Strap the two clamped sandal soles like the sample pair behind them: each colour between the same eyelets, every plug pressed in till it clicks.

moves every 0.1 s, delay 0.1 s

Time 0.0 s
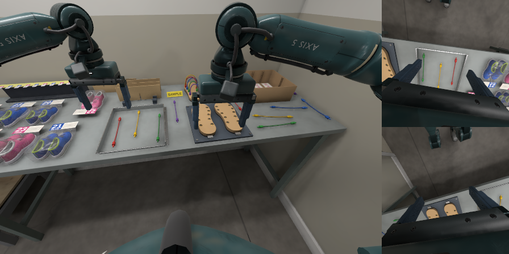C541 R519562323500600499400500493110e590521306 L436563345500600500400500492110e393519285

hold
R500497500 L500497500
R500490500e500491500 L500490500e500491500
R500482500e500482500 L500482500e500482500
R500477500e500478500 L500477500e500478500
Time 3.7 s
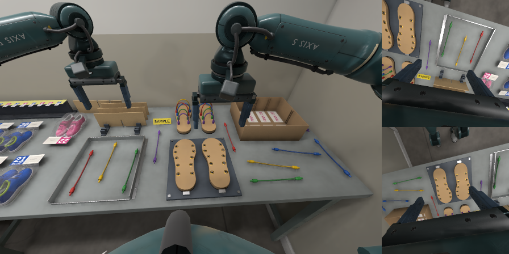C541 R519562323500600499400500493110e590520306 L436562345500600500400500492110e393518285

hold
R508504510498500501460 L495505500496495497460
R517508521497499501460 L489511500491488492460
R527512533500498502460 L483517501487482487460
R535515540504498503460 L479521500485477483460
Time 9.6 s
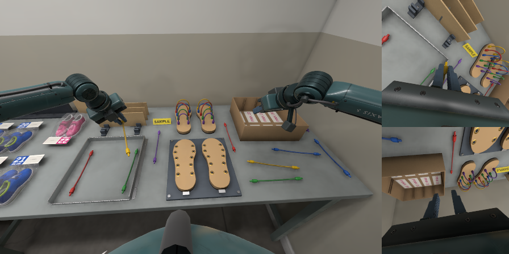C541 R566581367486576563402499480030e623538277 L433594366513591539573465558010e386536282

L540501494487474472500
L539505494488473471500
L538507494488472471500e502512502
L538509494489472472500e500513499
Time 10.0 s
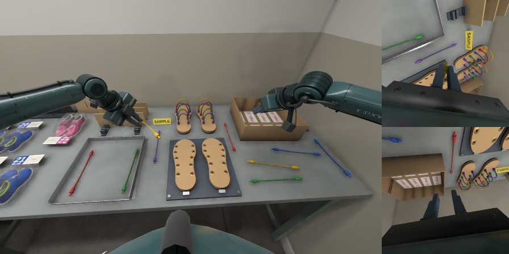C541 R566581367486576563402499480030e624538277 L451595364537587533524457587010e388540284

L538511494490472473500e500514499
L537514494489471474500
L535516494489471475500
L533516494490474478500
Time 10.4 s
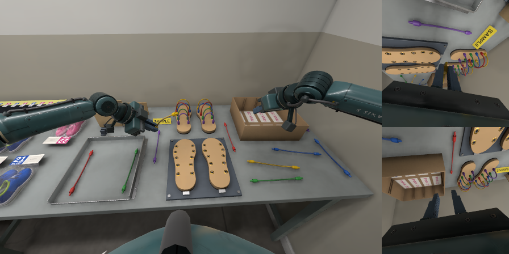C541 R566581367486576563402499480030e624538277 L467601362553574541469472591010e389547284

L530517494491477481500
L528520496491478483500
L526523498492480485500
L520523500494487490500
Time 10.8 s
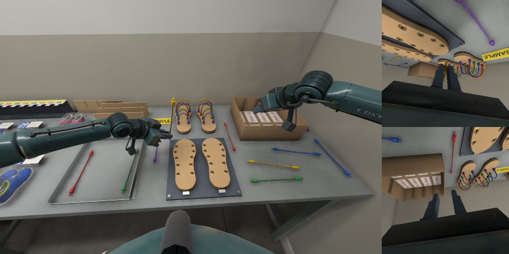C541 R566581367486576563402499480030e624538277 L480610360556566551436495577010e393556286

L512520503497493495500
L505512503499497498500
hold
hold
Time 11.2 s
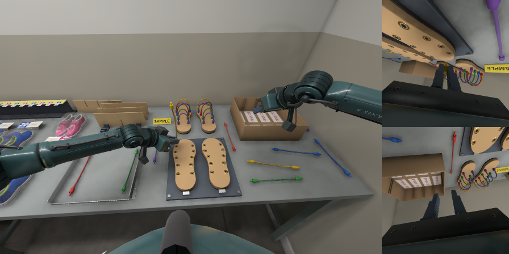C541 R566581367486576563402499480030e624538277 L483616361556564552432500573010e396561286

hold
hold
hold
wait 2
L498506499
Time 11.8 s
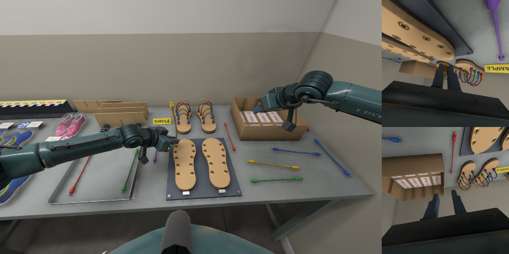C541 R566581367486576563402499480030e624538277 L483616361556564552432500573010e396561286

L496511499
L497512499
L499510500
L501509500
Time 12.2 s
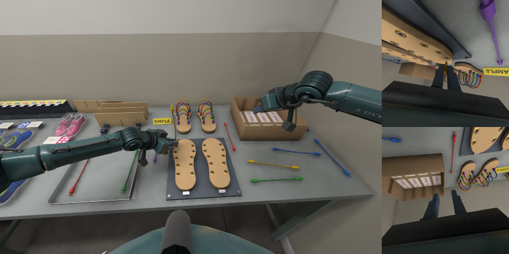C541 R566581367486576563402499480030e624538277 L482620360556564552432500573010e396563285

L500508500
L499508500
L499510500
hold
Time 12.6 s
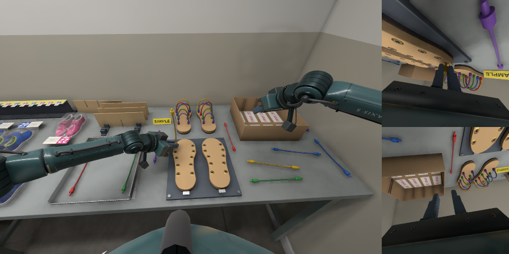C541 R566581367486576563402499480030e624538277 L482622360556564553432500573010e396564285

L499507500
hold
hold
L499504500
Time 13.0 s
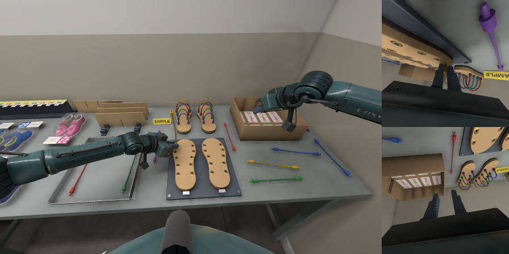C541 R566581367486576563402499480030e624538277 L482623360557563553432500573010e396565285

L500501500499500501510
L500500500499500501508
hold
hold
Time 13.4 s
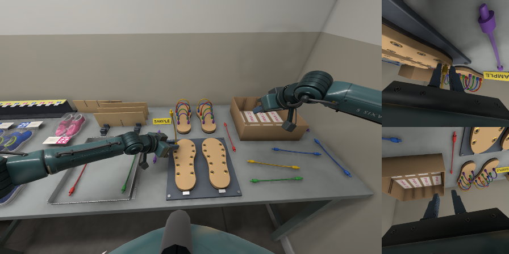C541 R566581367486576563402499480030e624538277 L482623360556564552432500573018e397564285

L500498500
L502492501
L503485503
L504486503e501490505
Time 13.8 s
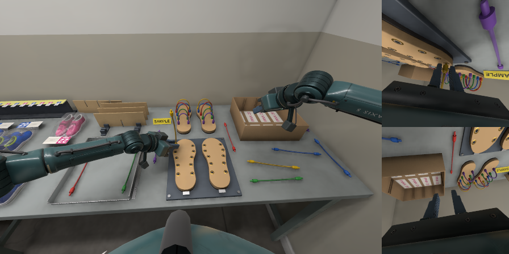C541 R566581367486576563402499480030e624538277 L483620360556564552432500573018e396563286

L504491503
hold
hold
hold
